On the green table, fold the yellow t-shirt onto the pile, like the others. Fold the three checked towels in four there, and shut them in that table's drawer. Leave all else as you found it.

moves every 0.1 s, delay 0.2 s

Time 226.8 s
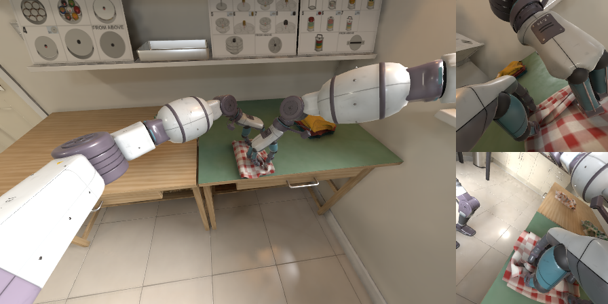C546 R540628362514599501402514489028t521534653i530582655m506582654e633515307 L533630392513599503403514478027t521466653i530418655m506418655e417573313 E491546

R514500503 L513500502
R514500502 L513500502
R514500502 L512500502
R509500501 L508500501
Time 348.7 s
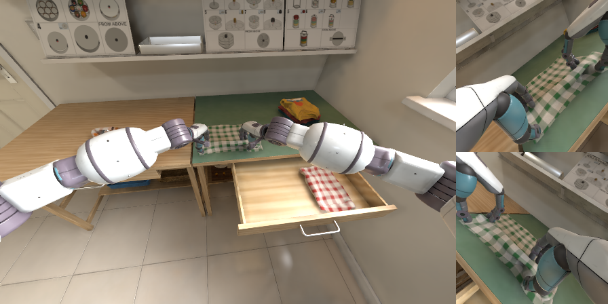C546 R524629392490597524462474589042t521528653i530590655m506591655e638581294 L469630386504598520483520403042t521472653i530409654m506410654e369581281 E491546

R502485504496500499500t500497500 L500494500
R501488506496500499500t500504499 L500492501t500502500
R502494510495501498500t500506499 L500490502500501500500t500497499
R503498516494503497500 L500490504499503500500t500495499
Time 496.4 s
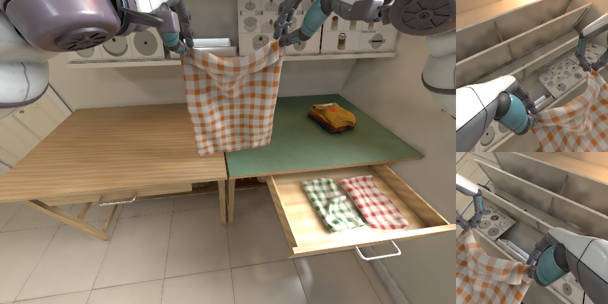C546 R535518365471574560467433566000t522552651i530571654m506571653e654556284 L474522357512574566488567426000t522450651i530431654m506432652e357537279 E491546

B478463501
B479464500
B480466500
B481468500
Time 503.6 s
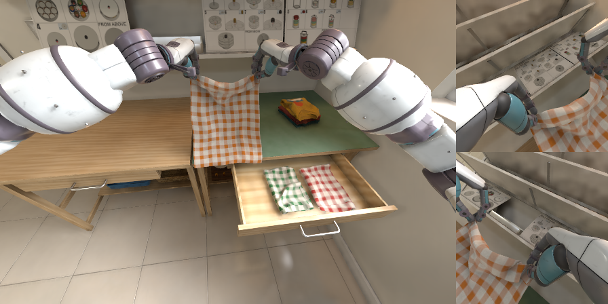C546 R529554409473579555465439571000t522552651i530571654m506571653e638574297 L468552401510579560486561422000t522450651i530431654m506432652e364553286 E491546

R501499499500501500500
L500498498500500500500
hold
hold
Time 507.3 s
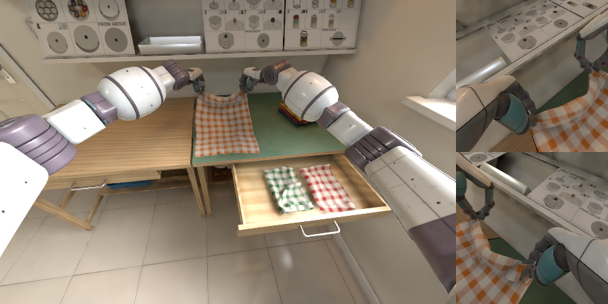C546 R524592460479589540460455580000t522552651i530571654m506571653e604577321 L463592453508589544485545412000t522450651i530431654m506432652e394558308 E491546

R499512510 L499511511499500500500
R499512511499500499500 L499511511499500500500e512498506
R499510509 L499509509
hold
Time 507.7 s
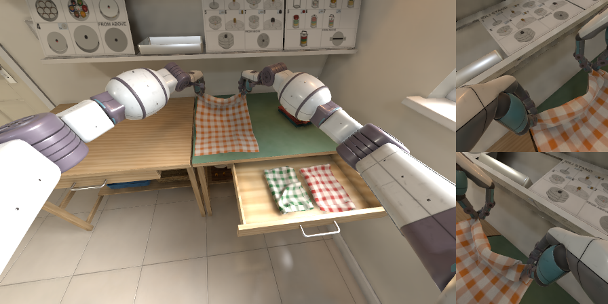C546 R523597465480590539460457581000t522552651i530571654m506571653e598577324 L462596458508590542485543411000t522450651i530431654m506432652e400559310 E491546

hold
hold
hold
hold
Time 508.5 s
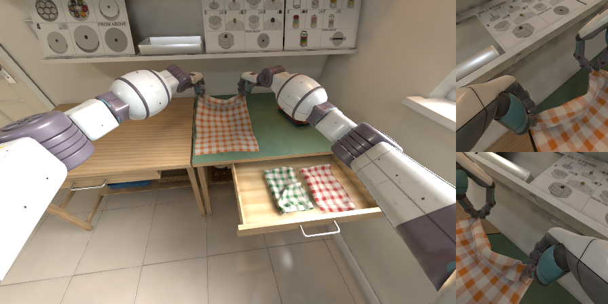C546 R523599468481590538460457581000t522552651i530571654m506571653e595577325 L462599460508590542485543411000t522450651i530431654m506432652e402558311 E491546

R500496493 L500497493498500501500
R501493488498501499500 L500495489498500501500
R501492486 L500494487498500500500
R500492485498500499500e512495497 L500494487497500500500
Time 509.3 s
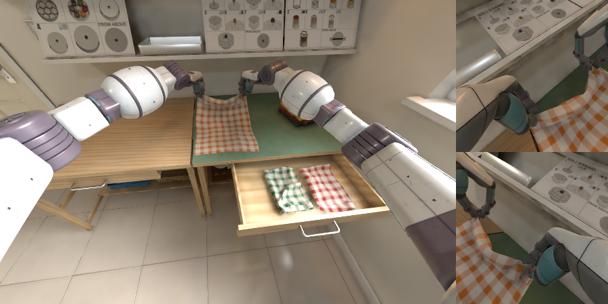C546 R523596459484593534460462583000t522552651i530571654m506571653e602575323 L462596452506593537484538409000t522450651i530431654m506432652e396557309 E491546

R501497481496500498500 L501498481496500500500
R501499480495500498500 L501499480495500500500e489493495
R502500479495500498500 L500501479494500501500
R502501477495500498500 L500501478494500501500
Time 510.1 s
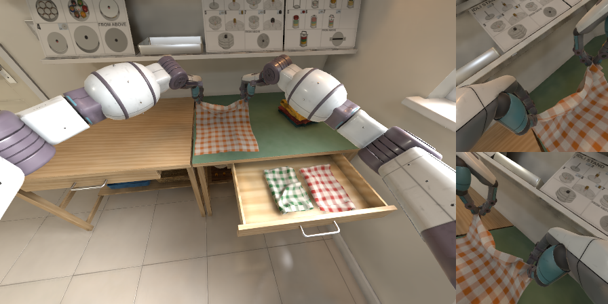C546 R524595440489597523457475587000t522552651i530571653m506571653e611575318 L462596434504597525484525405000t522450651i530431654m506432652e386554304 E491546

R503504476494500497500 L501505476493500501500
R502506476493500497500 L501506476492500501500
R502507477493500497500 L501507477492500501500
R502508478493500497500 L501508478492500501500
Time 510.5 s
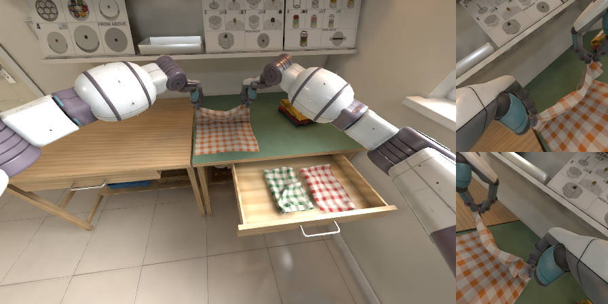C546 R526597429494599514457485589000t521552651i530571653m506571653e616574316 L462598423502599516483516403000t522450651i530431654m506432652e382552301 E491546

R502509479493500497500 L501509479493500502500e496495498
R502509480493500497500 L502510479493500502500
R502509481493500497500 L502510480493500501500
R502509482494500497500e504497498 L501509482493500501500
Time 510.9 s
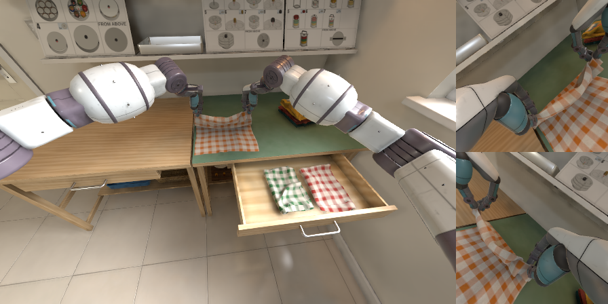C546 R527601419498600505457495590000t521551651i530571653m506571653e619574314 L463602412500600505483505402000t522450651i530431654m506432652e379551299 E491546

R502510484494499497500e504497498 L501509484493500501500
R502509485494500498500 L502509485494500501500
R502510486494500498500 L502510487494500501500
R502509487495500498500 L501510488494500501500
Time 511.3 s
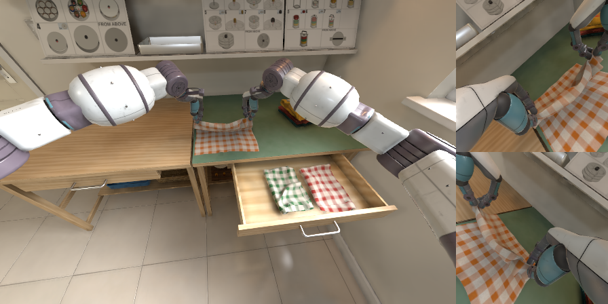C546 R528605411502600496456505590000t521551651i530571653m506571653e621573313 L463606404499600496483495402000t522450651i530431654m506432652e378551298 E491546

R501509488495500498500 L501510488494500501500
R501510489495500497500 L501510489495500501500
R501510490495500497500 L502509489495500501500
R501508492496500498500 L501508491496500500500
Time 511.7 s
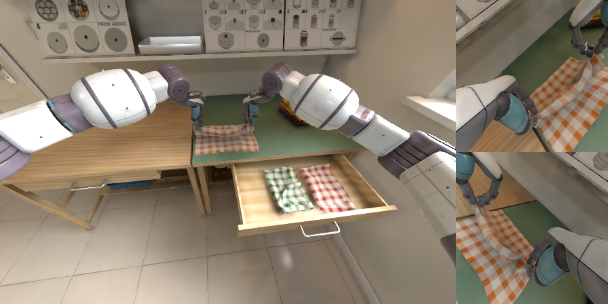C546 R528609406504599489457512589000t521551651i530571653m506571653e621574312 L464610399497599488484488402000t522450651i530431654m506432652e378552298 E491546

hold
R500501498 L500501499499500500500
hold
R500500500
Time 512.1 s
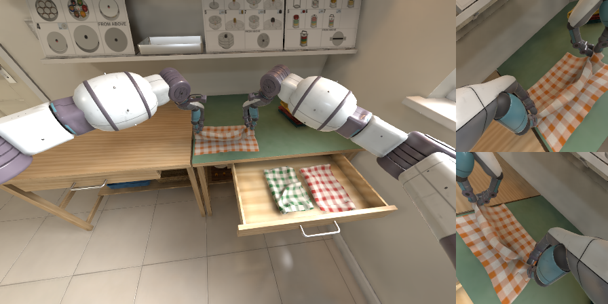C546 R529612403507598484457517589000t521551651i530571653m506571653e621574312 L464613395497599483484483403000t522450651i530431654m506432652e378554298 E491546

hold
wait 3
R501502497499500500500 L501502498499500500500
R501504494499499499500 L501504495498500500500
R502505493498499499500 L501505494498501501500
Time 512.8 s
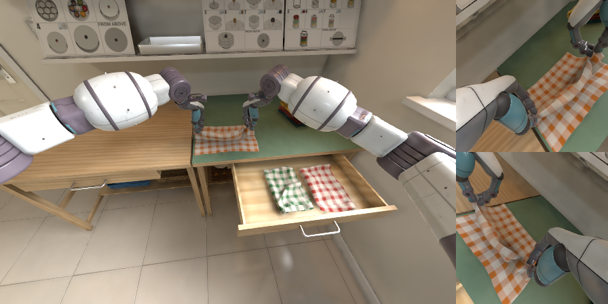C546 R529612402507598484457518589000t521551651i530571653m506571653e621574312 L464613395497598483484482403000t521450651i530431654m506432652e379554298 E491546

R502505493498500499500 L500505495498501501500
R502506494498500499500 L500507496498500500500e500499500
R501508495 L500508496498500500500
R501509496499500499500 L500508497
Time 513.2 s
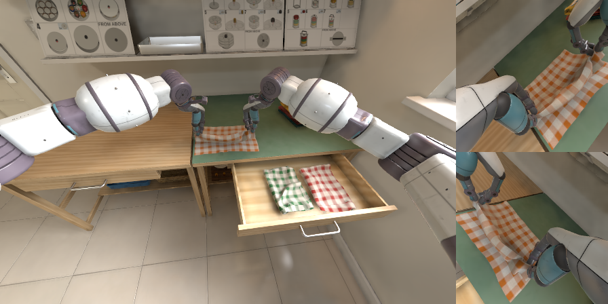C546 R530614399509598481457521588000t521551651i530571653m506571653e622575312 L464615393496598480483479404000t521450651i530431654m506432652e379554298 E491546

R501510498 L500509499499500500500
R501510501 L499511501
R500512502 L499512503
R500513504 L499513504
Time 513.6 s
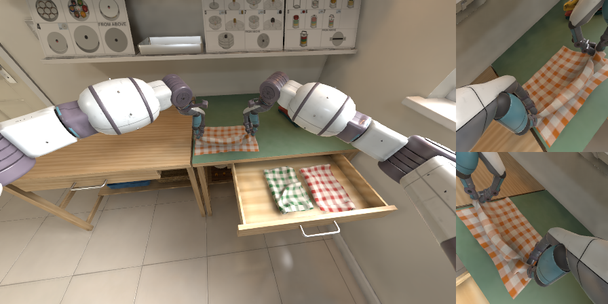C546 R530618398510598480457522588000t521551651i530571653m506571653e622576311 L464619392496597478483478404000t521450651i530431654m506432652e379555298 E491546

R500512505 L499511505
R499509507501500501500e498501501 L498510506501500500500
R499508507 L498508507502500500500
R499507507502500501500 L498508507
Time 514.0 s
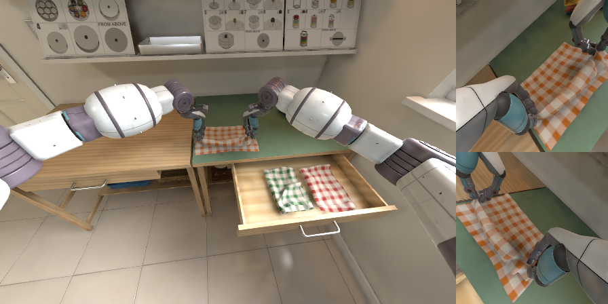C546 R530624400510598480457522587000t521551651i530571653m506571653e621578311 L464624394496597478483477404000t521450651i530431654m506432652e380558299 E491546

R499507507502500501500 L499508507502500500500
R500507506502500501500 L499507506503500500500
R500507505502500501500 L499506504503500499500
R500506503503500501500 L499506503503500499500
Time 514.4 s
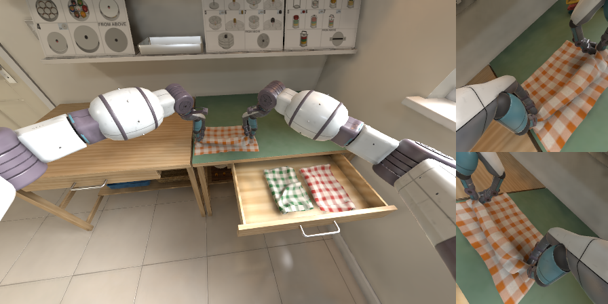C546 R530627403508598482457520588000t521551651i530571653m506571653e620579311 L463628397496598480483480404000t521450651i530431654m506432652e381560299 E491546

R500506502503500501500 L499506503
R500504501502500501500 L500504502502500500500
hold
hold
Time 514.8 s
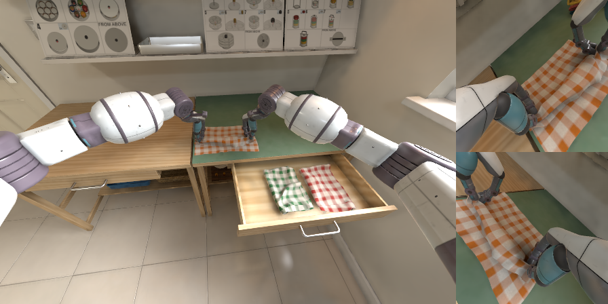C546 R530629405507599486456516589000t521551651i530571653m506571653e621581310 L463630399497599484483484403000t521450651i530431654m506432652e381562298 E491546

hold
hold
hold
L500501500
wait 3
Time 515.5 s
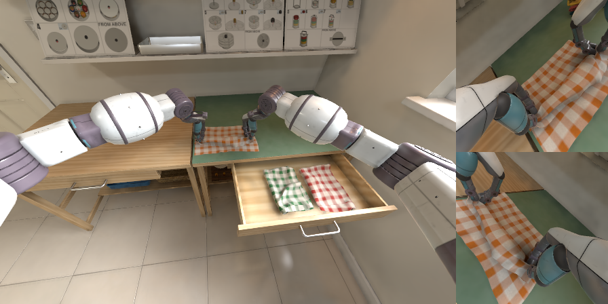C546 R530629405507599486456515589000t521551651i530571653m506571653e621581310 L463630399497599485483484403000t521450651i530431654m506432652e380562298 E491546

R500500502 L499501502e499497500
R500500503501500501500 L499500503501500499500
R499500503502500501500 L499500505502500499500
R500500503503500501500 L499499505503499499500
R499500503503500501500 L499499505503499499500
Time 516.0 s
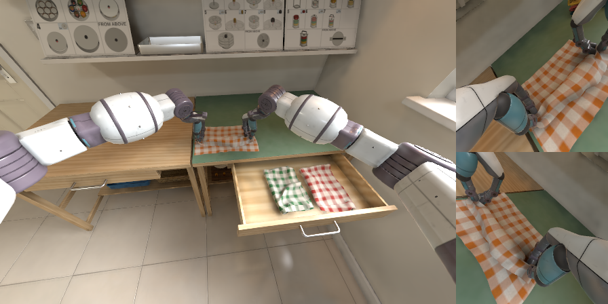C546 R530629405507599486456515589000t521551651i530571653m506571653e621581310 L463630399497599485483485403000t521450651i530431654m506432652e380561298 E491546

R500500504502500501500 L499500505503500500500
R500500503502500501500 L499500505503500500500
R500501503502500501500 L499500504
L499500503
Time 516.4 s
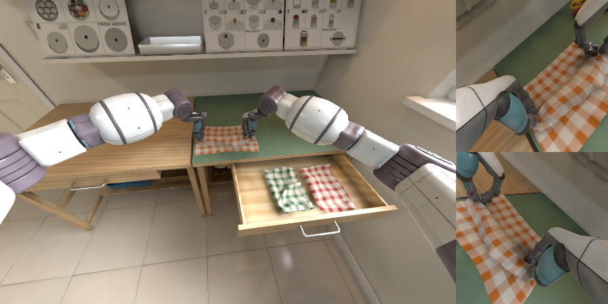C546 R529629407505599490456511589000t521551651i530571653m506571653e621582309 L462630402498599489483489402000t521450651i530431654m506432652e380562298 E491546

hold
hold
hold
hold
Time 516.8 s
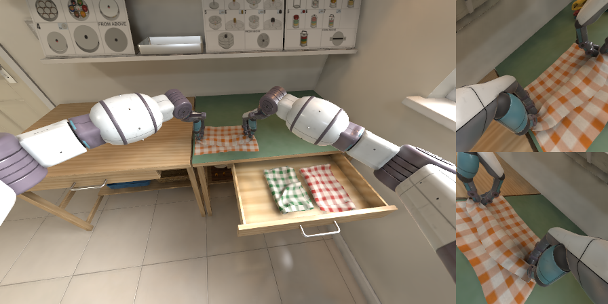C546 R529629408504600492456509589000t521551651i530571653m506571653e621582309 L462630403499600491483491402000t521450651i530431654m506432652e380562298 E491546

hold
R500501500
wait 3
R500501497 L501500497
R500501494 L501500494
R501500493 L501500493
R502499493 L501500492
R502500491 L501501491
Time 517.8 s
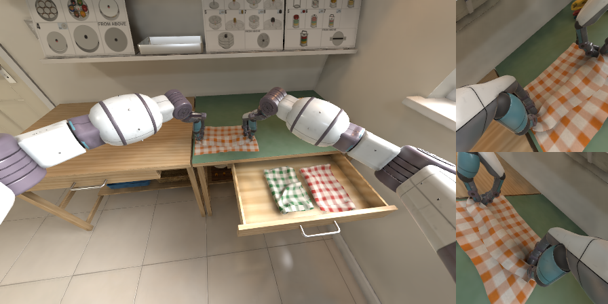C546 R529630406504600492456509589000t521551651i530571653m506571653e622582308 L462630402498600491483491402000t521450651i530431654m506432652e379562297 E491546

R502500490 L501501490
R501500490e507497495 L501500490
R501500489e507497496 L501500489
R501500489e507498495 L501500489e493498495
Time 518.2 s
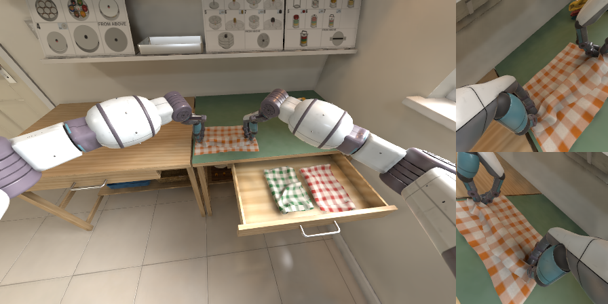C546 R530629402504600492456509589000t521551651i530571653m506571653e625583306 L463630398499600491483491402000t521450651i530431654m506432652e377563295 E491546

R502500489 L501501489500501500500e493497495
R502500491 L501499491
R501501492 L501501492500500500500
R500500493 L501500493
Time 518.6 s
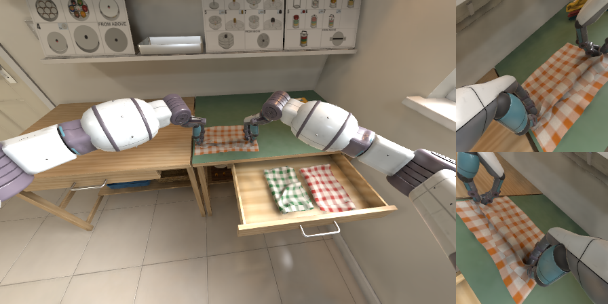C546 R531629398504600492456509589000t521551651i530571653m506571653e628582304 L463630393499600492483492402000t521450651i530431654m506432652e375562294 E491546

R501500494 L500500494
R501500496
hold
hold
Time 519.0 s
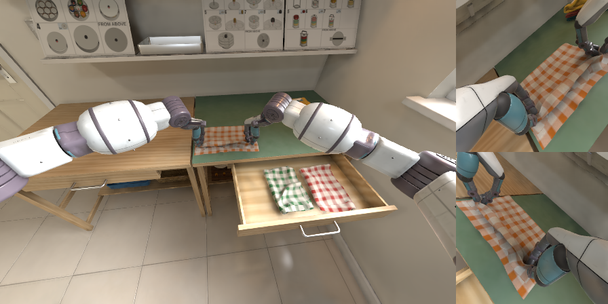C546 R531630395504600492456509589000t521551651i530571653m506571653e629582302 L463630390498600492483492402000t521450651i530431654m506432652e373563292 E491546

hold
hold
hold
hold
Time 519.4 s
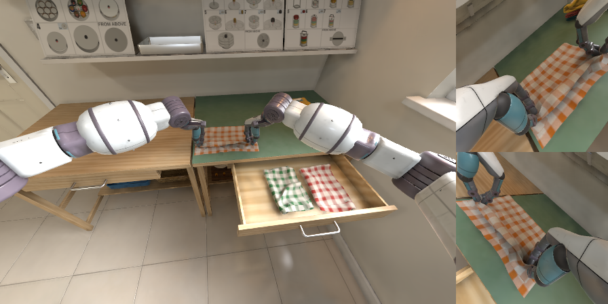C546 R531630394504600492456509589000t521551651i530571653m506571653e630582302 L463630390499600492483492402000t521450651i530431654m506432652e373563292 E491546

hold
R500500499503500502500 L500500499504499499500
R500501499507500504500 L500500498507497498500
R501501498508501504500 L500501497509496499500
R501501497508500504500 L500501498509497499500
R501501499505500503500 L500502499505498499500
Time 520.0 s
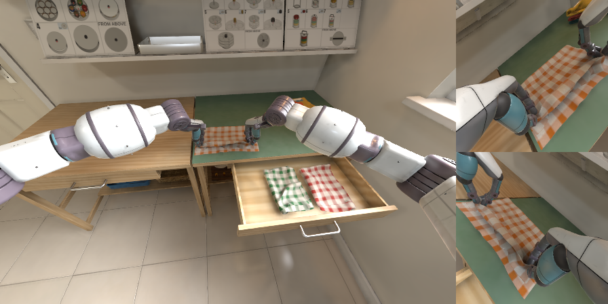C546 R531630394500600498456502590000t521551651i530571653m506571653e632583300 L464630390500600499486499401000t521450651i530431654m506432652e372564290 E491546

hold
hold
hold
hold
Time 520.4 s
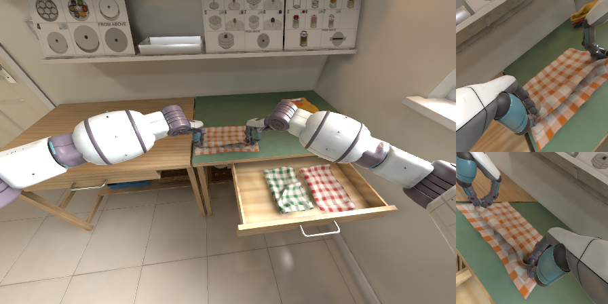C546 R531630394497600504456495590000t521551651i530571653m506571653e635584296 L464630390501600505488505401000t521450651i530431654m506432652e370566288 E491546

hold
R500501500
L500501500
R500501500
R500501500 L500501500
Rt501507498i500494498 Lt502492497i500507497
R500500500t501500500i500498499m500501500 L500500500t501499500i500502499m500497501
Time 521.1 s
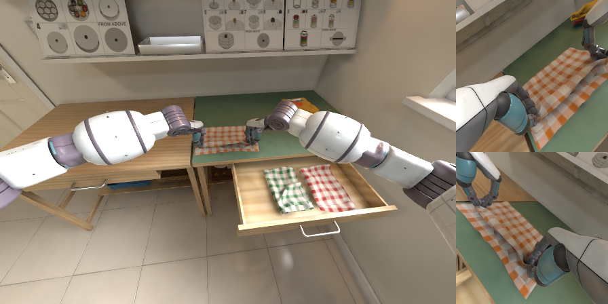C546 R531630394497600504456495590000t521551651i530571653m506571653e634584296 L464631390501600505488505401000t521450651i530431654m506432652e370567288 E491546

Rt500492502i500502501m500503501 Lt500506502i500496501m500494502
Rt500490502i500504501m500504501 Lt500509502i500494501m500494502
Rt500489502i500505501m500503501 Lt500510502i500494501
R500501500t500495501i500503501 Lt500506501
Rt500496500i500503500m500503500 Lt500504500i500497500m500497500
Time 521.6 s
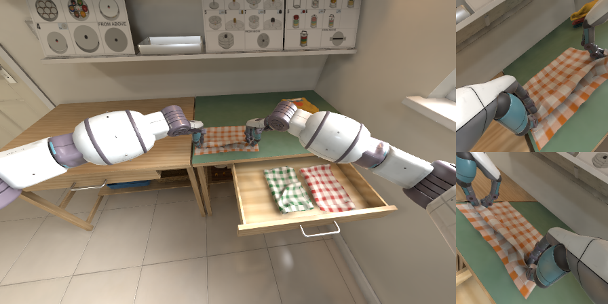C546 R531630394497600504456495590009t522544653i530573654m506574654e634584296 L464630390501600505488505401009t521456653i530427654m506426654e370567288 E491546

R500501500t500498500m500503500
R500502500i500502500
Rt500498500 L500501500
Rt500495500i500504500m500502500 Lt500503500i500497500m500497500
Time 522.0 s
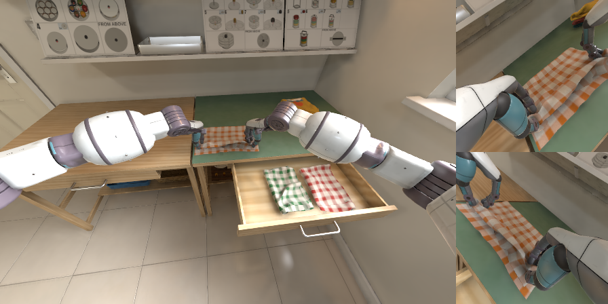C546 R531631394497600504456495590017t522540653i530576654m505577654e634584296 L464630390501600505488505401017t521461653i530423654m506423654e370567288 E491546

Rt500495501
Rt500492501i499506500m500503500 L500501501t500504500i500496500m500496500
R500501501t500492501m500503500 Lt500503500i500497500
Rt500492501i500502500
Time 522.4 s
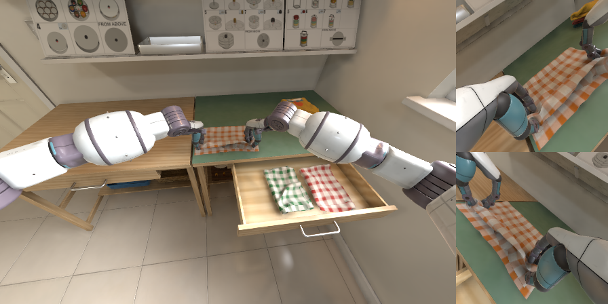C546 R531631394497600504456495590020t521538652i530579654m505579654e634584296 L464631390501600505488505401021t521463653i530421654m506421654e370567288 E491546

Rt500493501 L501501500
Rt500492501i501501500m500503501 Lt500503500i500497500m500497500
Rt500492500 L500501500
R500501499
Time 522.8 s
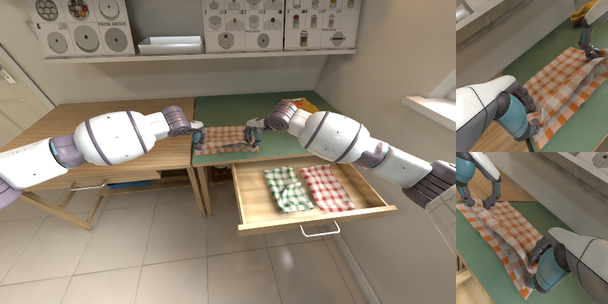C546 R531631394497600504456495590028t522533653i530583654m505582654e634584296 L464631390501600505488505401027t521465653i530418654m506419654e370567288 E491546

Rt499494501 L500501500
Rt499494501i500503500m500503500 L500501500t500504500i500498500m500497500
L500501501
Lt501505500i500498500
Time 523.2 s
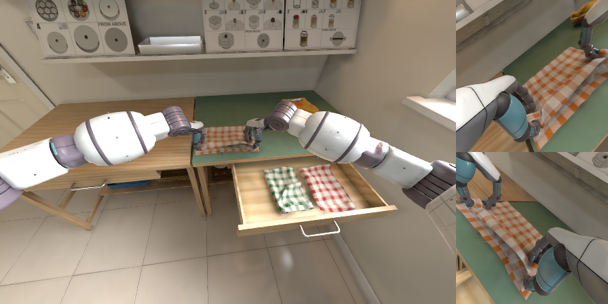C546 R531630394497600504456495590035t521528653i530584654m505584655e634584296 L464631390501600505488505401031t521467653i530416654m506416654e370567288 E491546

Rt500496500 L500501500t501504501
Rt500494500i500502500m500502500 Lt501506501i500497500m500498500
R500501500 L500501500
Rt500494500i500504500m500504499 Lt500508500i500496500m500496500
Rt500494500 Lt500508500
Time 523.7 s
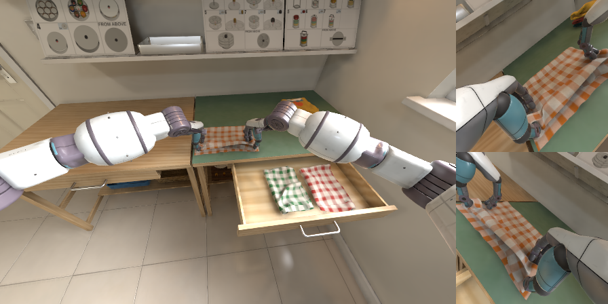C546 R531630394497600504456495590040t521527653i530587654m505587655e634584296 L464631390501600505488505401037t522471653i530414654m506413654e370567288 E491546

Rt500496500
Rm500501500 L500501500t500505501
Rt501496500i500503500m500503500 Lt500506501i500497500m500497500
hold
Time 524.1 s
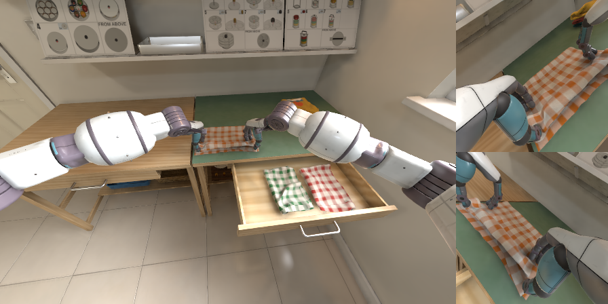C546 R531630394497600504456495590049t521522653i530591654m505591654e634584297 L464631390501600505488505401047t522477653i530409654m506409654e370567288 E491546

R500501501t501494500i500505500m500505500 L500501500t500507500i500496500m500496500
Li500497500
hold
L500501500
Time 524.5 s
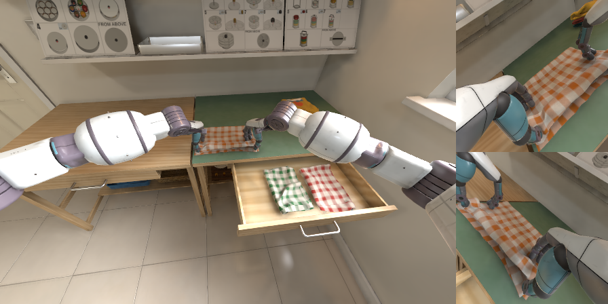C546 R531630394497600504456495590054t522520653i530594655m505594654e634584297 L464631390501600505488505401053t522480654i530406654m506406654e370567288 E491546

Rt500495500i499502500m501502500 Lt499505500i500497500m500497500
hold
Rt500493500i500504500m500504500 Lt500506500i500496500m500496500
Lt500505500i500497500m500497500
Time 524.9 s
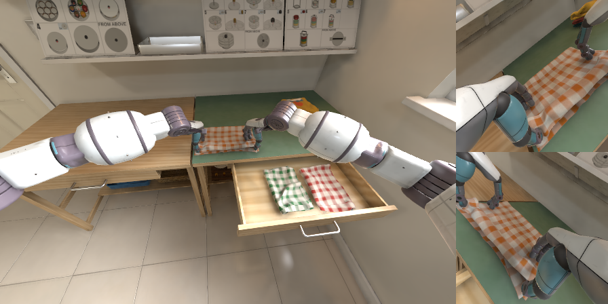C546 R531630395497600504456495590059t522517653i530596654m505597654e634584297 L464631390501600505488505401059t521483653i530404654m506404654e370567288 E491546

hold
Ri500501500 L500500500
Rt499499501
Lt500501499
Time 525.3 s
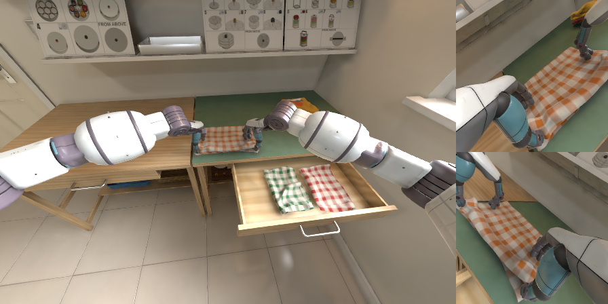C546 R531630395497600504456495590067t522512653i530600654m506600654e634584297 L464631390501600505488505401067t521487653i530400654m506400654e370567288 E491546

Rt499500501
R500501500501500500500t499500500 Lt500499500
Rt499501500
Lt500498500
R500499501498500499500t499501500 L500498501498500501500t500497500
R500495502494500497500t499502500 L500494502494500501500
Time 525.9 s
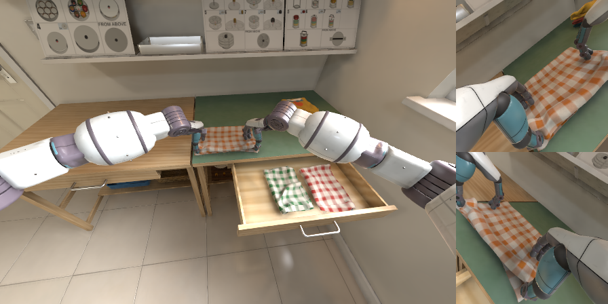C546 R531630394498600504456495590067t521513654i530600654m506600654e634584297 L464631390501600505488505401067t521488653i530400654m506400654e370567288 E491546

R498491503492500496500 L501490504491500501500
R498489504491500495500t500501499 L501488504489500502500
R497489504490499495500 L502489503489500502500
R497490503491499495500 L503490503490500501500
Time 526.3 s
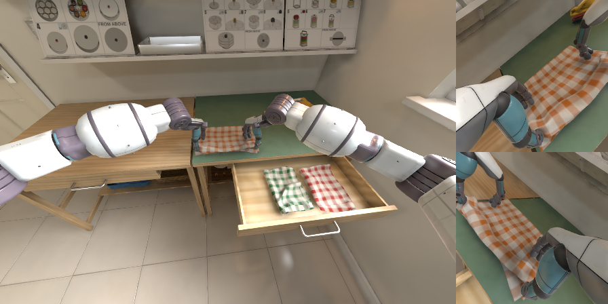C546 R531628395502600495456505590065t521515654i530600654m506600654e631583300 L464628391500600495488495401065t522485653i530400654m506400654e372564291 E491546

R495492505491500495500t501501500i500499500 L504492506491500501500t500499500i500501500m500501500
R492493508492501496500m500499500 L506492510491500501500
R490494512493501496500m500500501 L507493514492500501500m500500501
R489496514494501497500t500505500i500497500m500499500 L508496515493500501500t500495500i500503500m500501500e522491517
